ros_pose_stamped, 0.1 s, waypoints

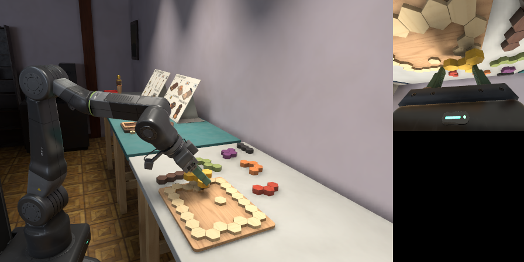R 595 -160 888, 65 12 -75, -18 98 0, 66. Camera 470 -857 1245, 14 95 -29, 99 -14 3
pose: {position: {x: 0.5947, y: -0.1602, z: 0.8876}, orientation: {x: -0.086, y: 0.931, z: 0.034, w: 0.352}}
gripper: {position: 0.0659}

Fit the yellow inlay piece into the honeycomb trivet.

pose: {position: {x: 0.6077, y: -0.2226, z: 0.8787}, orientation: {x: -0.125, y: 0.926, z: 0.047, w: 0.353}}
gripper: {position: 0.0561}
